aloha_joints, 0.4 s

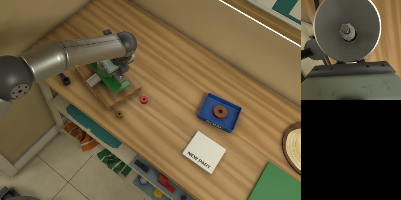R joints 8 51 -3 66 19 63 -95, 703 -56 130, 6 25 -97, 97 -24 0, 28. Torso joints 578. Base. Camera 225 -476 1052, 44 23 -87, 60 -79 10
[0.148, 0.896, -0.045, 1.148, 0.334, 1.102, -1.653, 0.25, 0.578, 0.000, 0.000, 0.000]

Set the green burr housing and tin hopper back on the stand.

[0.153, 0.899, -0.040, 1.151, 0.340, 1.097, -1.659, 0.00, 0.578, 0.000, 0.000, 0.000]
